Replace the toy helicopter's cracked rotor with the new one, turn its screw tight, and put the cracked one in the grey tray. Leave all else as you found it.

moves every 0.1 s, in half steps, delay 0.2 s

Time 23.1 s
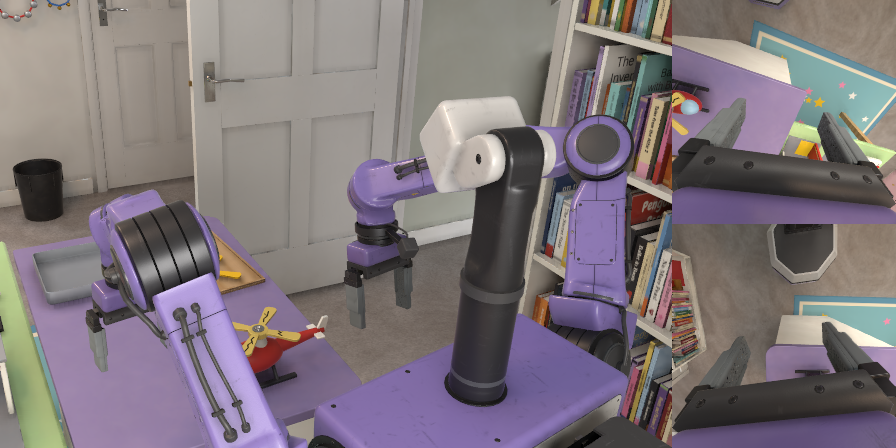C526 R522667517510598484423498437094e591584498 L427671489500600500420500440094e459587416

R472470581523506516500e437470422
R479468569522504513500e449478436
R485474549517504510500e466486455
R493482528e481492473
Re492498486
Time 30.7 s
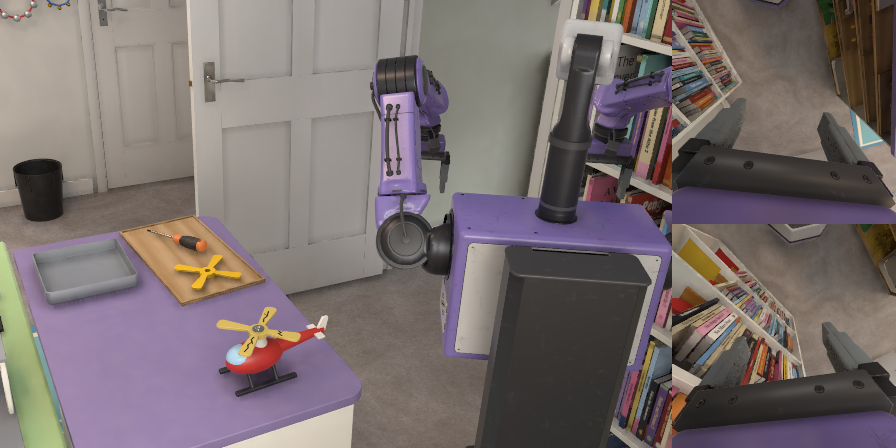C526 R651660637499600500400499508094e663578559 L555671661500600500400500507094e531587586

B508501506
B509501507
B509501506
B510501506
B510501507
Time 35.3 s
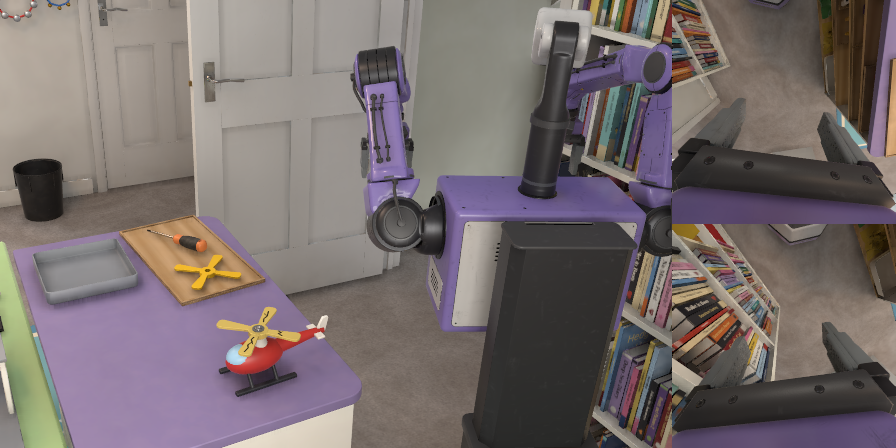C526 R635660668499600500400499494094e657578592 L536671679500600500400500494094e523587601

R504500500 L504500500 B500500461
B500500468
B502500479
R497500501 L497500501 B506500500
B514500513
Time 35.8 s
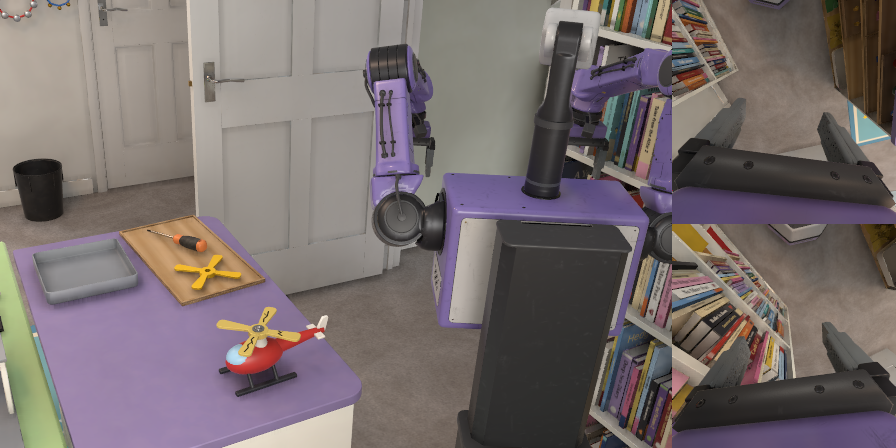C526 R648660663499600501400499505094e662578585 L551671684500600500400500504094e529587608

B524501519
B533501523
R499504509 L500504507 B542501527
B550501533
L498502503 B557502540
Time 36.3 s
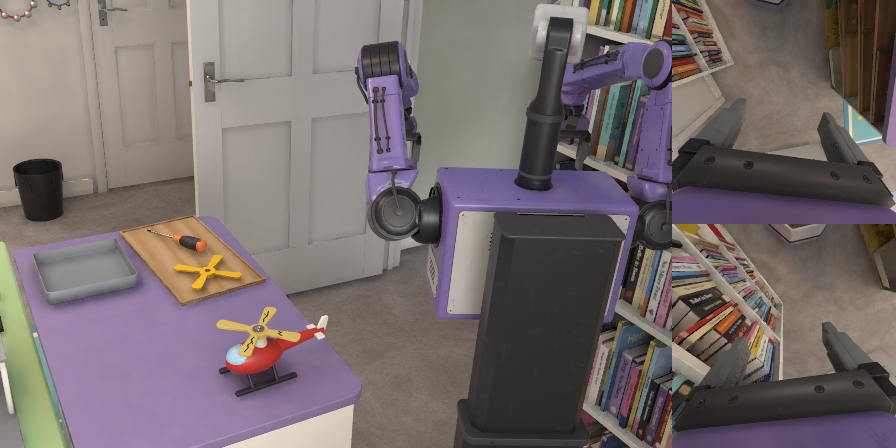C526 R637660681499600501400499496094e658578605 L539671694500600500400500496094e524587617

B562502545
B566502547
B568502550
L500500500 B569503552
B568503552
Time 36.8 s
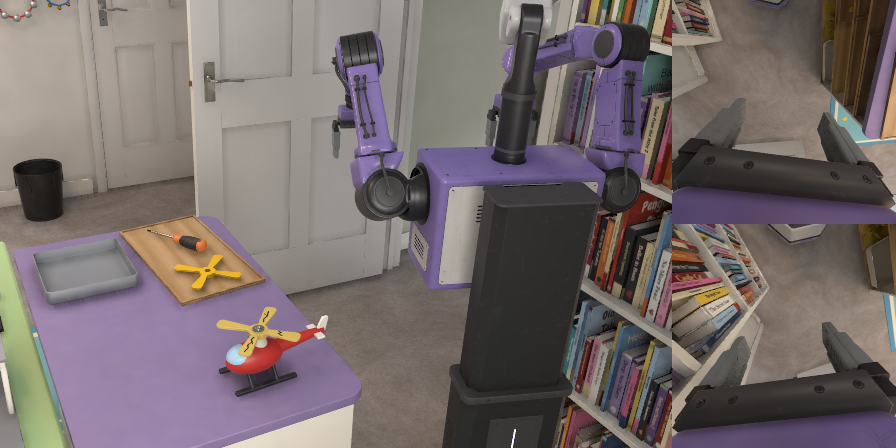C526 R612660721499600500402499479094e645578649 L512671716500600500402500479094e511587637

B565503549
B561502546
B556502543
B550502539
B542501533
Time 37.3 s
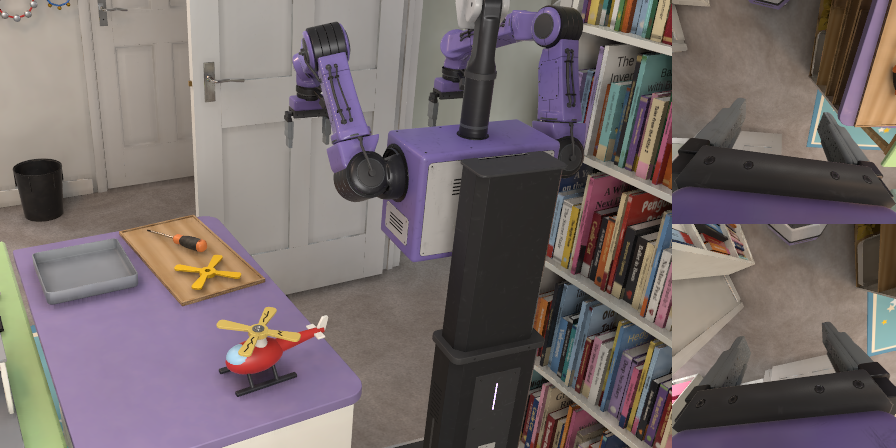C526 R578661755500600500408500462094e624578690 L481672733500600500408500461094e494587655

B533501524
B524501518
R506496494 L505496496 B514500511
B505500506
B502500512
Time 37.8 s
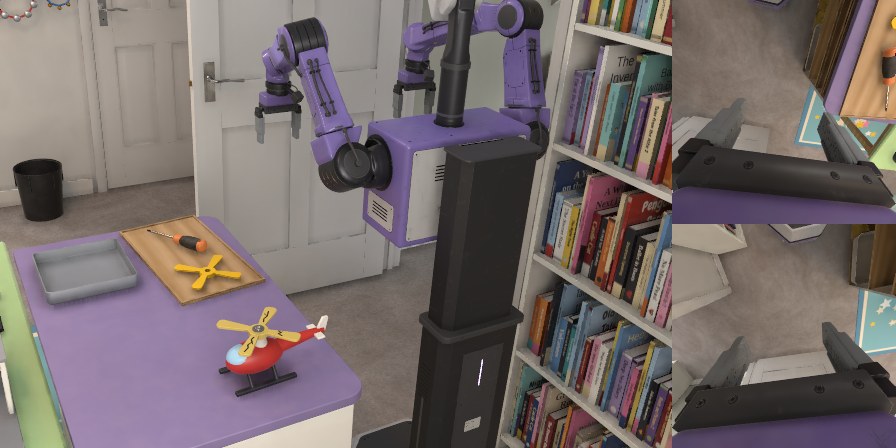C526 R560661770500600500411500454094e612578709 L465672739500600500411500454094e485587662

B506500527
R497500498 L497500498 B510501542
B514501553
R489504503 B517501561
L497500498 B519501567
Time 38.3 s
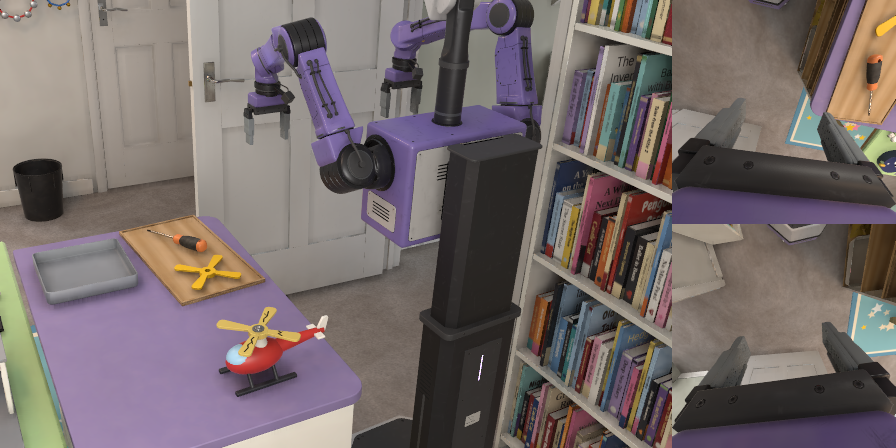C526 R544660770499600500417499444094e602578716 L454671730500600500417500444094e481587656

B520502572
B520502573
L499500497 B519502570
B518501564
B516501558
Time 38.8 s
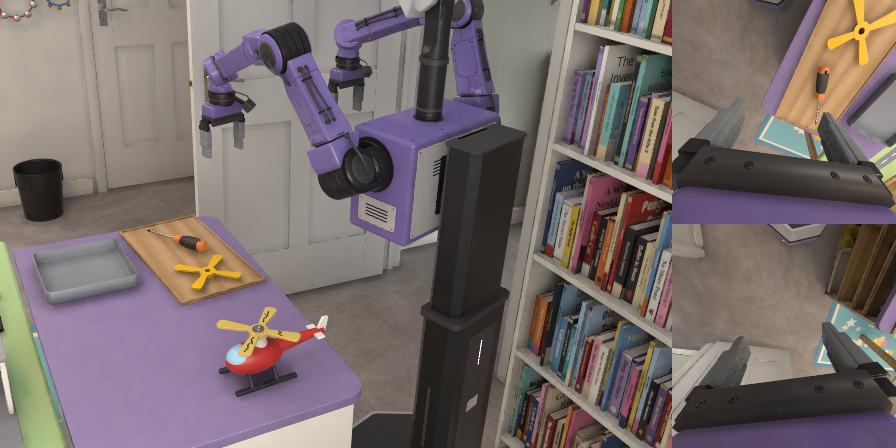C526 R504660767499600500435500424094e575578730 L428671703500600500435500424094e474587640

B513501548
L503498502 B509501537
B506501522
R504498500
R505498503 L504498505
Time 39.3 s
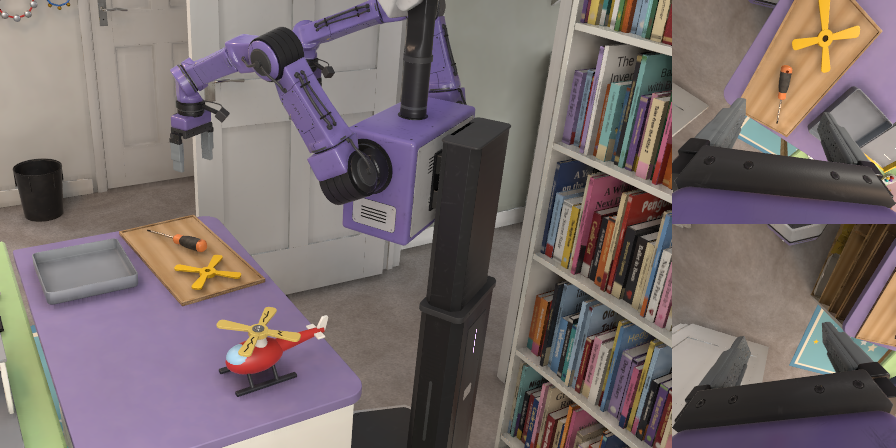C526 R481660760500600500447500415094e557578734 L416671685500600500448500415094e472587630

hold
hold
hold
hold
hold
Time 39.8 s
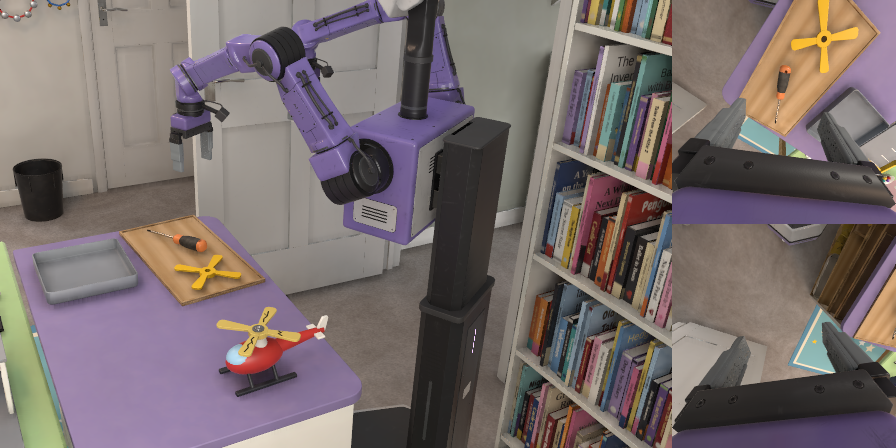C526 R482660760499600500447499415094e557578735 L417671686500600500448500415094e472587630

hold
hold
B500500501
B500500505
B501500513
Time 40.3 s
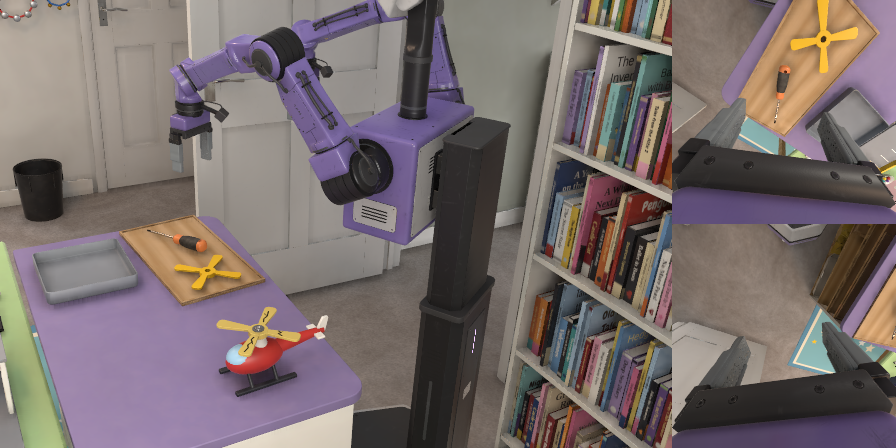C526 R482660760499600500448499415094e557578735 L416671685500600500448500415094e472587630

B502500523
L499500497 B502500532
R497500498 B502500539
L499500497 B502500546
L499500497 B503500553
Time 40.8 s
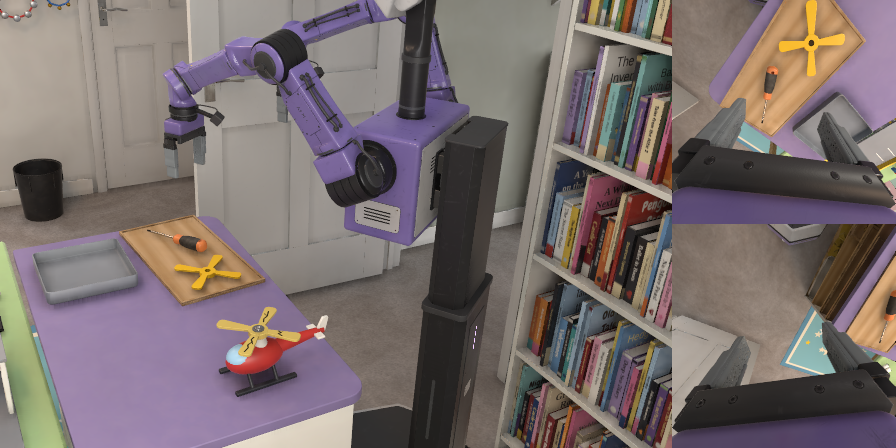C526 R471660753499600500456499410094e549578735 L414671672500600500456500410094e474587622

R499500497 L499500497 B504500560
B504500566
B504500571
B504500575
B504500578
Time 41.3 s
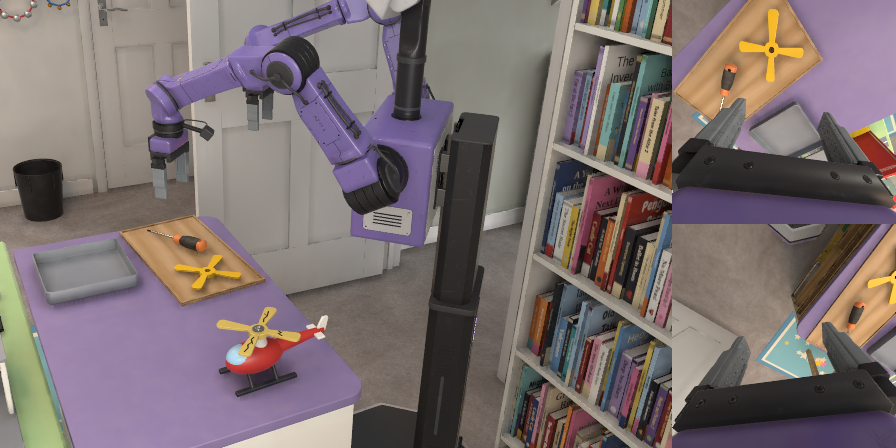C526 R449660731500600499478499403094e529578731 L412671639500600500478500402094e482587604

B504501581
B504501583
L501500498 B504501583
B504501582
B505501581
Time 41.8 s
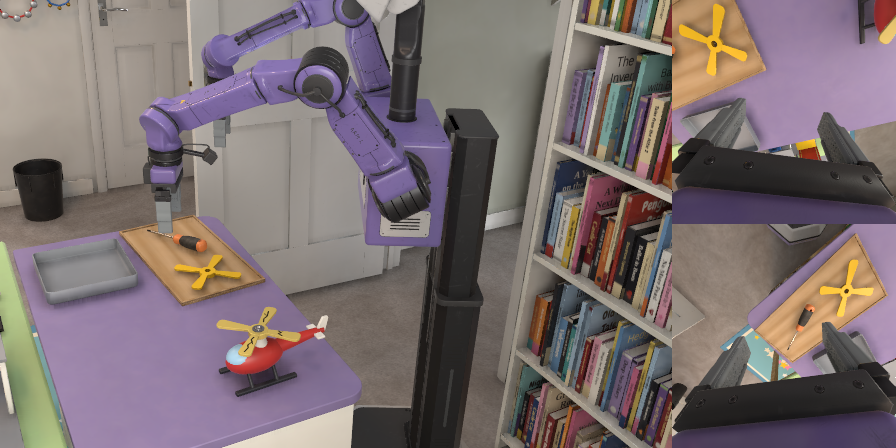C526 R430660696500600499508499400094e506578720 L421671597500600500508500400094e499587585

B505501579
B504501576
B503501572
B503501567
B503501562
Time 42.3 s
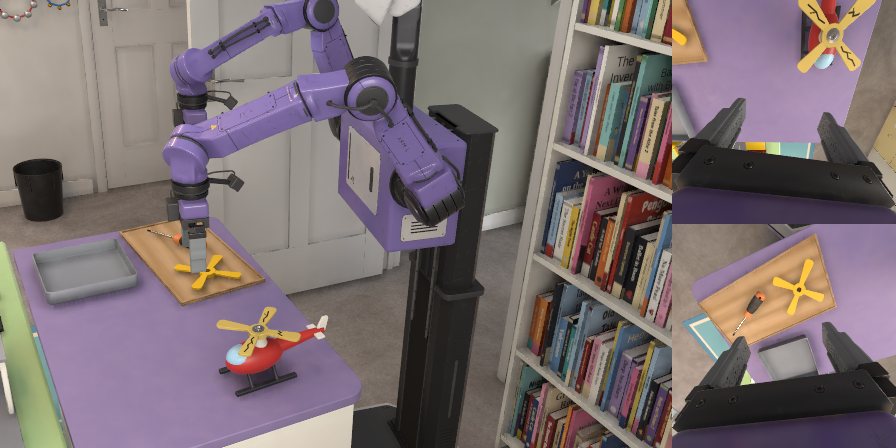C526 R421660658500600500536500407094e487578703 L442671561500600500536500407094e520587572

B503501555
L499500502 B502501548
B502501541
L498498503 B501501534
R501498503 B501501525
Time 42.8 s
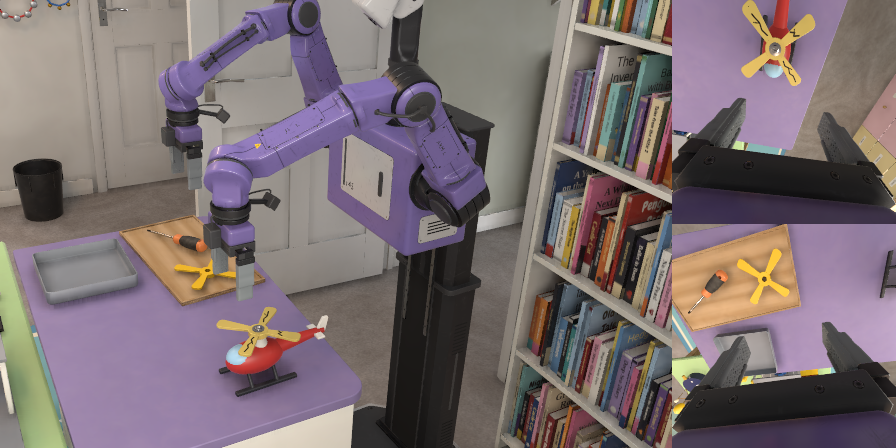C526 R422660632500600500554500416094e478578689 L461671541500600500554500416094e536587567

B501501516
R500500504 L498500503 B500501508
hold
hold
hold
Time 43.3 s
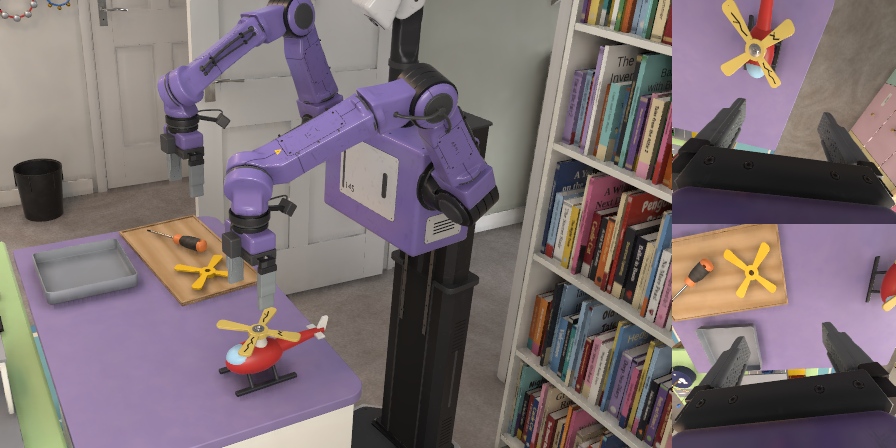C526 R423660625500600500558500419094e476578685 L467671536500600500559500419094e540587566

hold
hold
hold
hold
R496506511500506500460 B500500500
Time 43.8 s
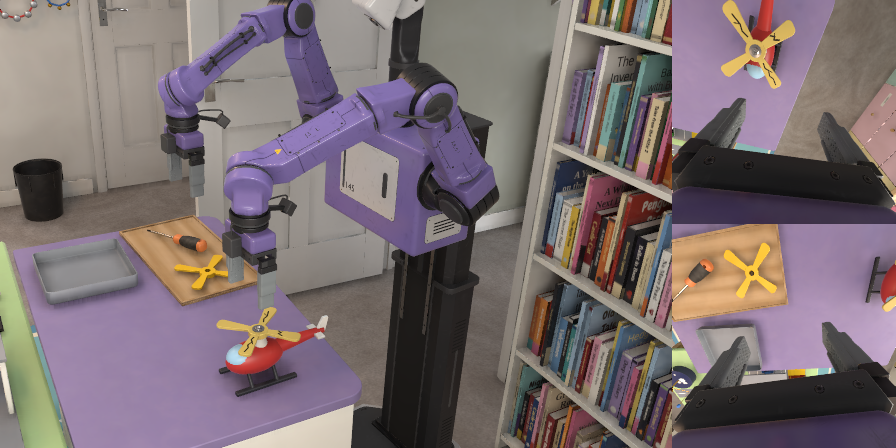C526 R424660625500600499558499419094e476578685 L467671536500600500559500419094e540587566

R491516527500512500460
R481532549500522500461
R472546572500532500500
R464556590500540500500
R462562601500546500500
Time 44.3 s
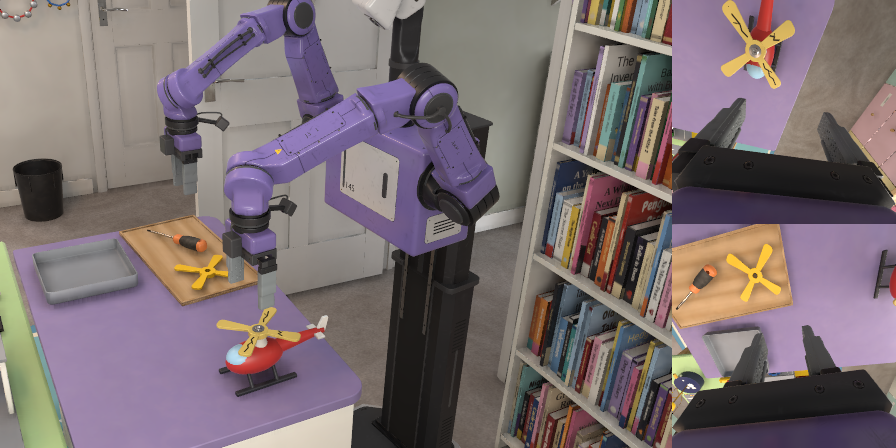C526 R421665632500600499549499413044e476577687 L467671536500600500559500419094e540587566

R461566607500548500500
R460566609500550500500
R460568609502550501500
R458568608502550501500
R458568608502550501500
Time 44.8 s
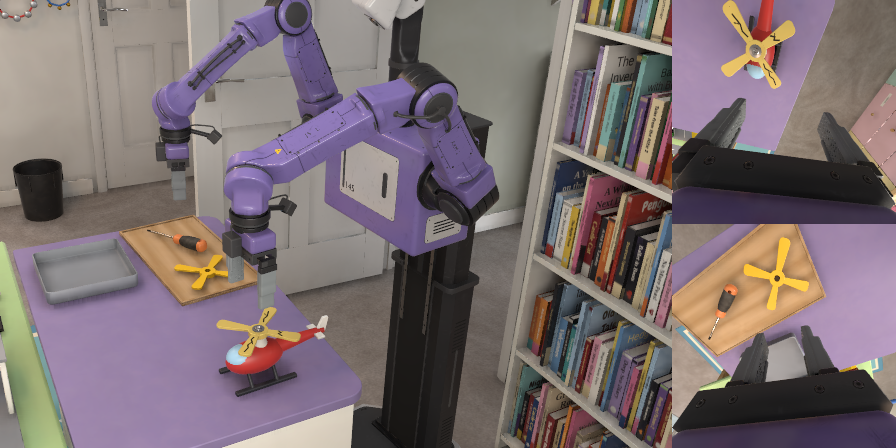C526 R413678654500600499517499402044e473578691 L467671536500600500559500419094e540587566

R458568608502550501500
R461570607503548499500
R460574604502548501500
R461578602502546501500
R462580598502546501500
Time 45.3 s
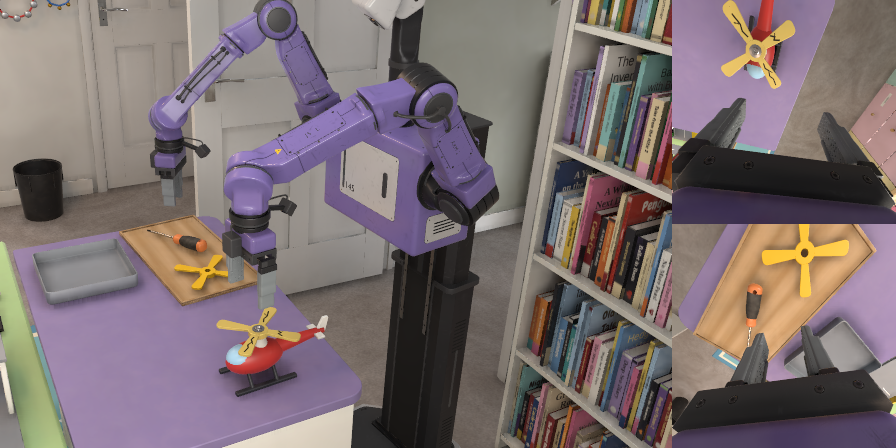C526 R405693676501600500482500402044e464582693 L467671536500600500559500419094e540587566

R465578593502544501500
R467572585502540501500
R474558568502532501500
R481542549501522503500
R488524528
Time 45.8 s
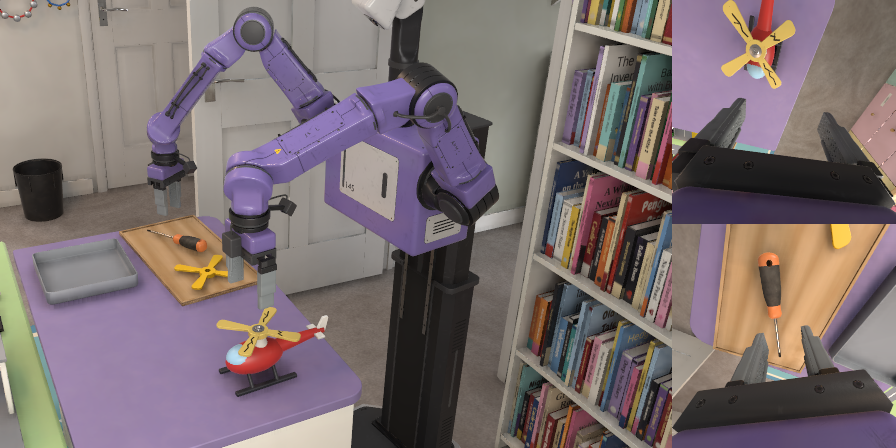C526 R398708694501600500453500412044e452590696 L467671536500600500559500419094e540587566

hold
R498502503500502500500
hold
hold
R500500500
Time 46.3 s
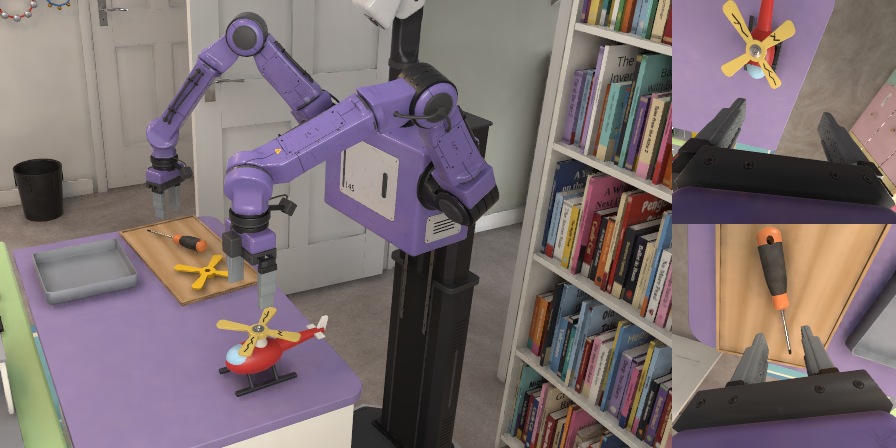C526 R396711698500600500449500414044e450592698 L467671536500600500559500419094e540587566

R500514500
R500542500500502500500
R500568500
R502588501
R502584501
R502570501
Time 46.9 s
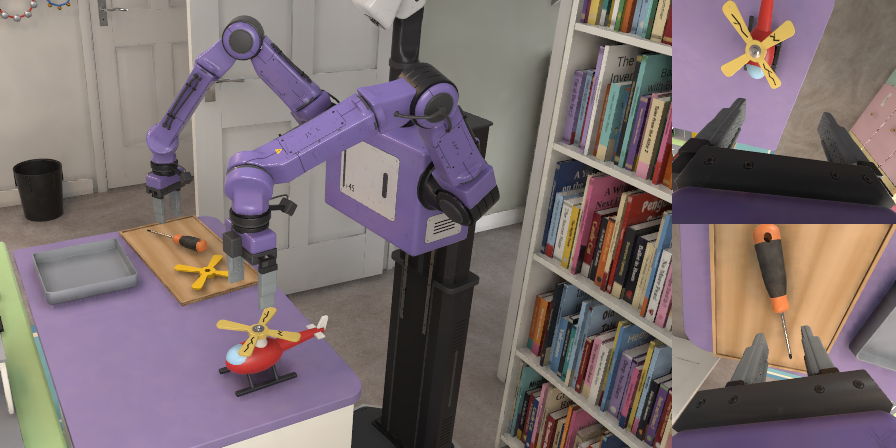C526 R396719698500600500448500415044e444597697 L467671536500600500559500419094e540587566

R500544500
hold
R500508500
hold
hold
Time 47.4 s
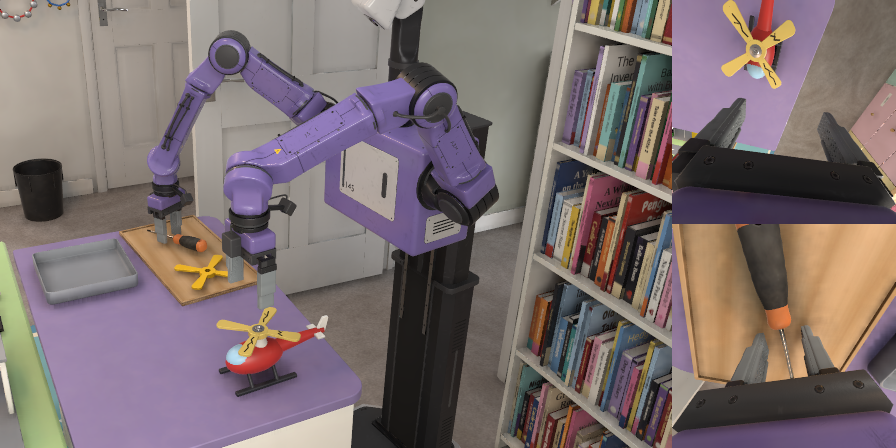C526 R396730698501600500448500415044e440603697 L467671536500600500559500419094e540587566

hold
R500500500500500500460 L500500500500500500462
R501500498500500500460
R501500498500500500473
hold
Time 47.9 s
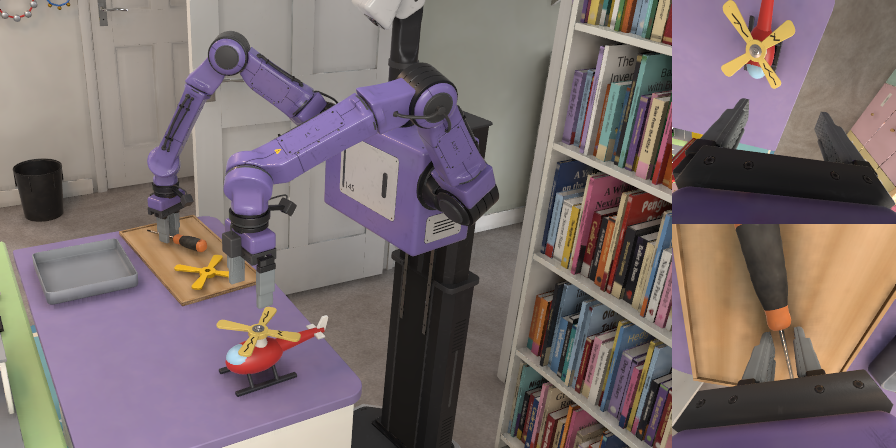C526 R396730698500600500448500415006e439603697 L467671536500600500559500419057e540587566

R500498500 L500500500500502500500
R500490500 L500498504502510501500
R501478498e512484507 L500496512505522503500
R507460488498502499500 L499494522508540507500
R517448471497504498500 L497490533511560513500
R529442443493508496500 L496488544512580519500
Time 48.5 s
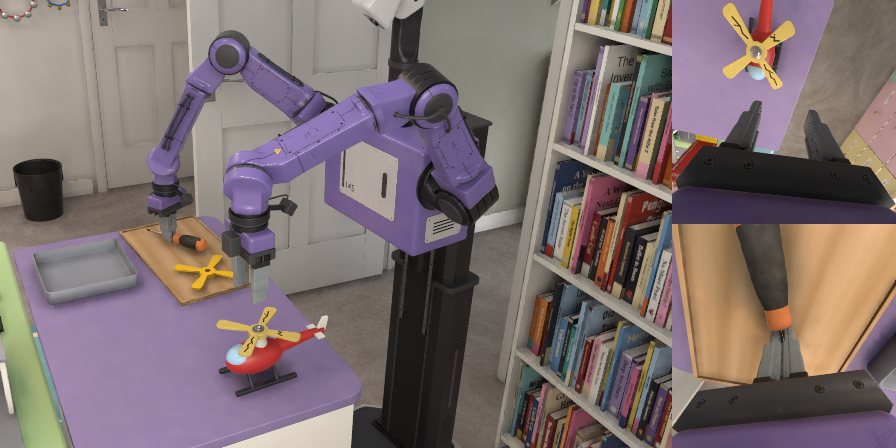C526 R396728698500600500448500415005e441601698 L467671538499600502552502415056e541587565

R539444416491510492500 L496484551513594521500
R548446396490512490500 L494482554513604526500
R555450386488512489500 L493482556511606529500
R558452381486514488500 L492482558508606535500
R559452379486514488500 L494482559506606538500
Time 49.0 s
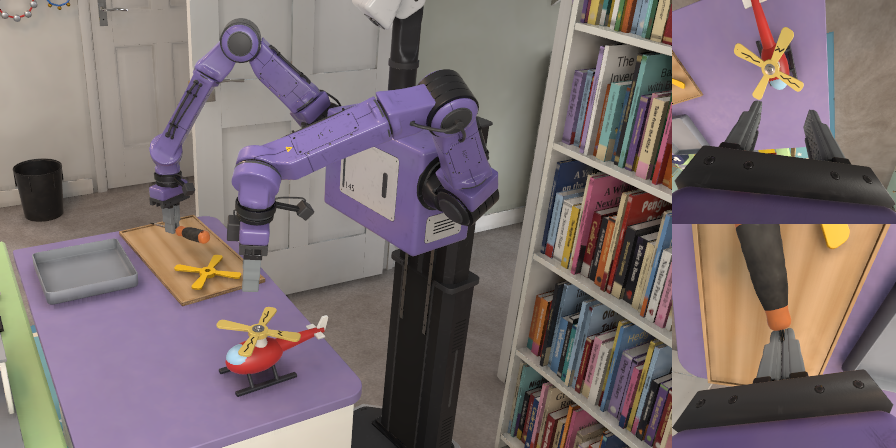C526 R403717683504600495442498418005e449593692 L466668547490599514493513401056e551589555

R560452377486514488500 L494482559504604541500
R560452377485514487500 L494480559502604545500e540548440
R561452376486514485500 L493480556500602548500e536552442
R562450377484514484500 L493480556496600551500e531554446
R566450379482514480500 L495480557494598554500
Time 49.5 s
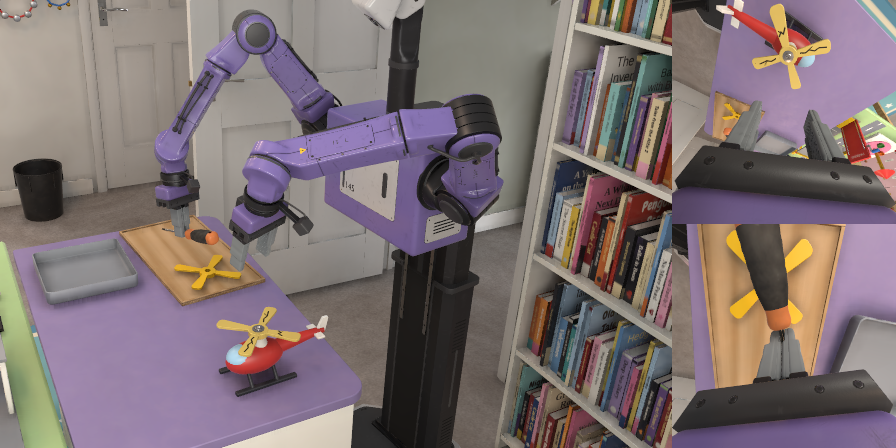C526 R415707658511598485434495425005e457587686 L464665559479593529424503435056e559597543

R571448382476514477500 L495480557492596558500
R573446383473514475500 L494480559488594560500
R575444382472514472500 L494480559487592562500
R577444383470512471500 L494480559485590565500
R576444385471512470500 L495480557484586567500
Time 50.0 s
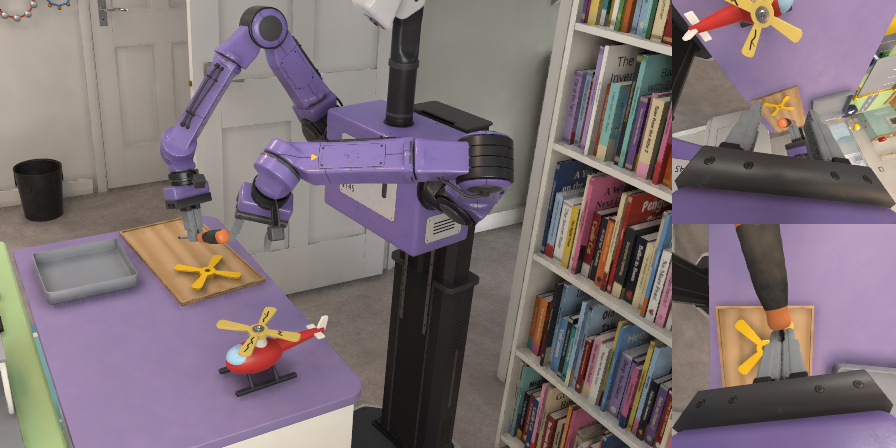C526 R428697633522593469426495433005e461584686 L463661571469585543406466499056e563608534

R572446387471512470500 L494480550483576564500
R567448396474510473500 L496482544485566558500
R555458416478508478500 L497486533487550546500
R540468440484506484500 L498490524492534534500
R520480465490504490500 L498494515495518520500
